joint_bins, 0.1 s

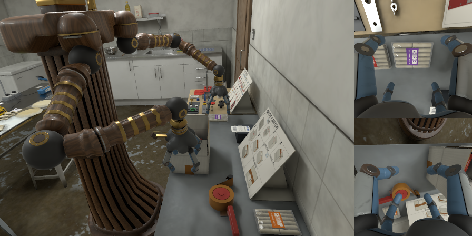R joints 86 70 -101 128 78 -84 -2, 484 -325 962, 0 26 -97, 70 69 18, 104, tips 0 -62 179, 62 0 179, 0 62 179, -62 0 179. L joints 66 86 -118 95 83 -62 -104, 626 479 857, 0 0 -100, 72 69 0, 188, tips 0 104 179, 104 0 179, 0 -104 179, -104 0 179. Torso joints 409. Base. Camera 629 -1102 1544, -18 88 -43, 98 17 -7

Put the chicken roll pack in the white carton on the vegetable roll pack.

128 128 128 128 128 128 128 136 128 128 128 128 128 128 128 128 128 128 128 128 126 124 125 123 125 132 127 245 128 128 128 128 128 128 128 128 128 128 128 128 128 128 128 128
